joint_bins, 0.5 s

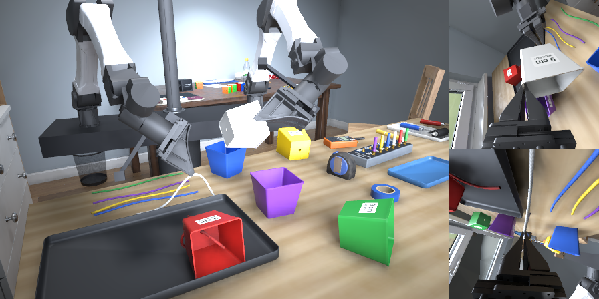R joints 20 38 100 7 48 -59, 502 -44 81, 17 78 -61, -98 5 -21, 2. L joints 3 33 96 15 39 85, 526 118 200, 33 -79 -51, -77 9 -63, 1. Camera 1145 -143 364, -90 26 -34, 29 96 -3

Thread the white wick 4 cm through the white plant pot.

124 84 193 14 115 176 0 114 150 156 85 64 162 0
